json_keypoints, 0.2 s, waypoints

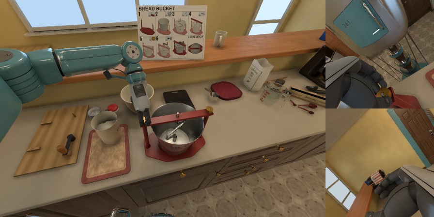R 506 -446 530, 99 0 -14, 0 -100 0, 40, tips 15 19 124, 21 74 125, 4 74 125. L 417 108 216, 0 1 -100, 87 49 1, 18, tips 17 -31 123, 23 -63 124, 5 -66 125. Base. Head 5 46. Camera 113 7 591, 70 6 -72, 8 -100 0
{"right": {"points": [387.0, -445.8, 547.4, 505.8, -415.7, 530.4, 505.8, -475.9, 530.5], "thumb": [15.3, 19.1, 123.9], "index": [20.8, 74.5, 125.5], "middle": [3.8, 74.3, 125.1]}, "left": {"points": [416.4, 107.7, 335.8, 433.4, 117.8, 215.9, 400.2, 99.1, 215.7], "thumb": [17.4, -31.5, 123.0], "index": [23.4, -63.5, 124.0], "middle": [5.2, -65.6, 124.6]}, "base": [0.0, 0.0, 0.000], "head": [0.081, 0.799]}

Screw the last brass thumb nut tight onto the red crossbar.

{"right": {"points": [387.0, -446.6, 546.9, 505.8, -416.3, 530.0, 505.9, -476.6, 530.1], "thumb": [15.3, 20.0, 123.9], "index": [20.8, 74.3, 125.4], "middle": [3.8, 74.7, 125.2]}, "left": {"points": [417.5, 105.0, 335.8, 429.6, 106.8, 215.9, 406.5, 104.2, 215.7], "thumb": [15.5, -61.5, 109.0], "index": [21.4, -49.4, 118.3], "middle": [5.2, -48.0, 116.5]}}
